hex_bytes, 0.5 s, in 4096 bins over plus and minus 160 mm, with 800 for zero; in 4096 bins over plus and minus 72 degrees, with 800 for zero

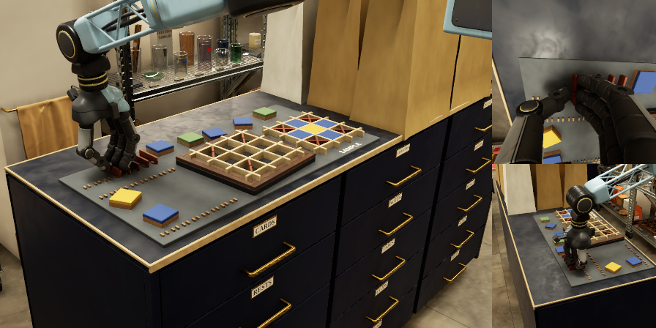R -293 529 1138, 8 99 9, 68 -12 72, 7, tips 0 -16 176, 30 14 178, 0 14 178, -30 14 178. Base. Camera 574, 1 42 91, 100 -2 0

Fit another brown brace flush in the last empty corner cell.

7FE7E485B800800800F4A800800800800800800800800800800800800800800800
